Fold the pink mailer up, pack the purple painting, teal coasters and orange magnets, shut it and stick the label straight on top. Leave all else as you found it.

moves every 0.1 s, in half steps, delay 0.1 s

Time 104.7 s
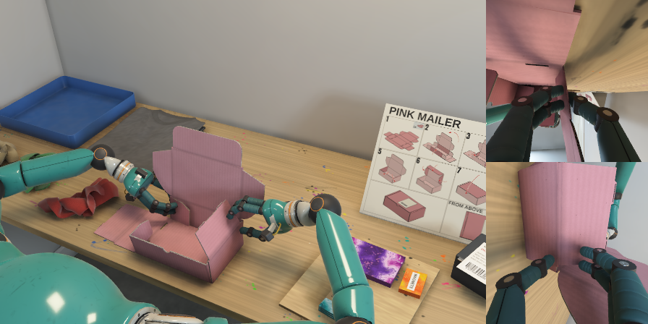C535 R491715496422549539452413514037t500472646i512527647m488525646e546702401 L447728528582548470537496593000t500506645i512488646m488490643e329701517

R489504503496504462500
R493504502498502475500
R498506501499502489500
Rm500499500
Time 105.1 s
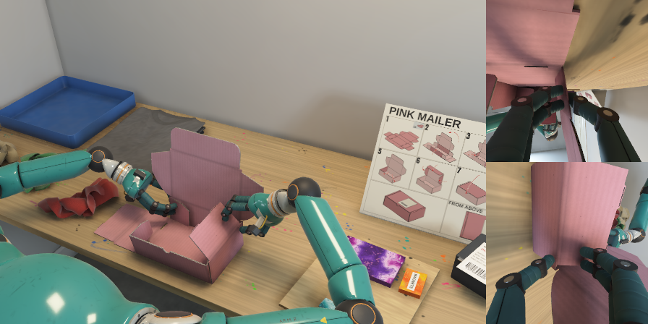C535 R490715496436565540435426516038t500472646i512527646m488528647e546697403 L447728528583548471537493593000t500506645i512488646m488490643e329702517

Ri500499501
hold
hold
L495524503
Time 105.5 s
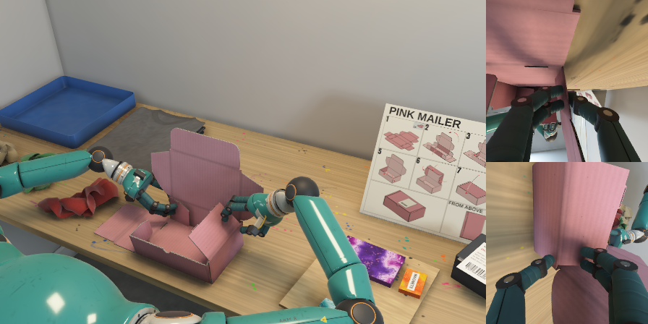C535 R490716496437566540434427516038t500472646i512528647m488528647e546697403 L447728527583548471537493593000t500506645i512488646m488490643e329702517

L495524503504500501500
Ri500498500 L494526500511500497500
L492526498519500492500e482500491
L492528498523500492500e478502488
